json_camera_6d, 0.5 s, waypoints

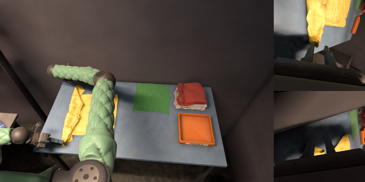R -405 -71 1430, 75 32 58, 66 -36 -66, 28. L -448 300 1121, 77 33 55, 64 -38 -67, 28. Base. Camera 1097, -1 -63 -77
{"right": {"position": [-0.405, -0.071, 1.430], "rotation": [0.006, -0.878, 0.478, 0.660, -0.356, -0.662], "gripper": 0.028}, "left": {"position": [-0.448, 0.300, 1.121], "rotation": [0.010, -0.865, 0.502, 0.640, -0.380, -0.668], "gripper": 0.028}, "base": [0.000, 0.000, 0.000]}

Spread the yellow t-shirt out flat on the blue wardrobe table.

{"right": {"position": [-0.430, -0.094, 1.395], "rotation": [0.033, -0.870, 0.493, 0.802, -0.272, -0.533], "gripper": 0.035}, "left": {"position": [-0.472, 0.271, 1.098], "rotation": [0.026, -0.878, 0.479, 0.806, -0.265, -0.530], "gripper": 0.035}, "base": [0.000, 0.000, -0.002]}
